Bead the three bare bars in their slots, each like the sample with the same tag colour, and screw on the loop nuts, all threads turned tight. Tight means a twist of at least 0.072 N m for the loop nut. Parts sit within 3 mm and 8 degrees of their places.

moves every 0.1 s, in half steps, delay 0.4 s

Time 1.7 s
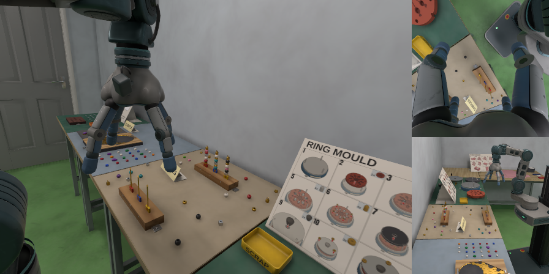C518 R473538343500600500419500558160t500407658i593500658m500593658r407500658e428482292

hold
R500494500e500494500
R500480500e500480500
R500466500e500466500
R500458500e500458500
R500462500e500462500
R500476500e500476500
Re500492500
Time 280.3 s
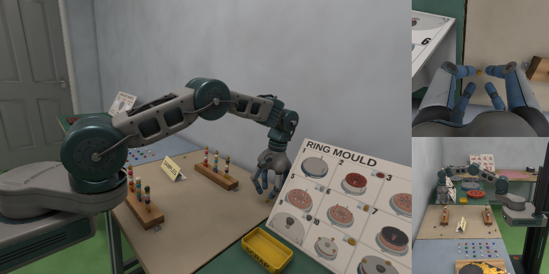C518 R569596404499600500491500600037t500472657i528500658m500528657r472500658e507513373

hold
hold
R500512502
R500526504
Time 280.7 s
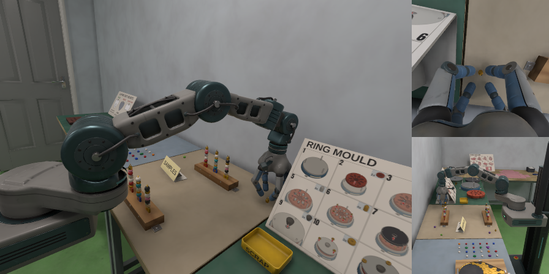C518 R570598405500600500490500600037t500472657i528500658m500528657r472500658e507515374

R500530504
R502526502
R500518500
R500510502
hold
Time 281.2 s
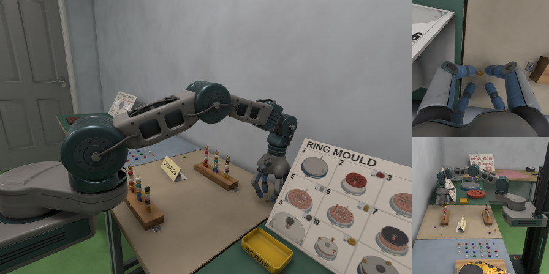C518 R570600405500600500491500600037t500472657i528500658m500528657r472500658e507516374

R500500500
hold
hold
Rt500504500i495500500m500495500r505500500
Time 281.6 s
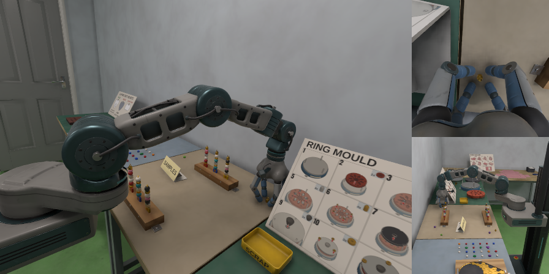C518 R570604406500600500491500600037t500472657i528500658m500528657r472500658e508518375

hold
Rt500504500i495500500r505500500
Rt500504500i495500500m500495500r505500500
Rt500504500i495500500m500495500r505500500
Rt500504500i495500500r505500500
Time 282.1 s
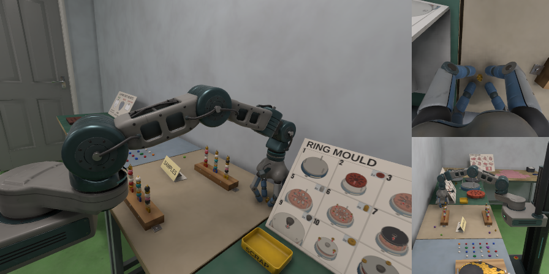C518 R570604406500600500491500600033t500474657i526500658m500526657r473500658e508518375

Rt500504500i495500500m500495500r505500500
Rt500504500i495500500m500495500r505500500
Rt500505500i495500500m500495500r505500500
Rt500505500i494500500m500495500r505500500
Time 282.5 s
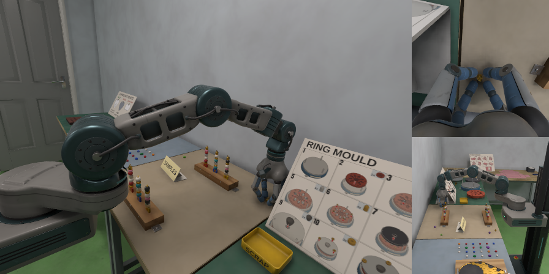C518 R570604405500600500491500600023t500479657i520500658m500521657r479500658e508518375

Rt500505500i494500500m500495500r505500500
Rt500499500i499500500m500497500r501500500
Rt500503498i494500496m500495497r506500496
Rt500505496i491500494m500492495r509500494
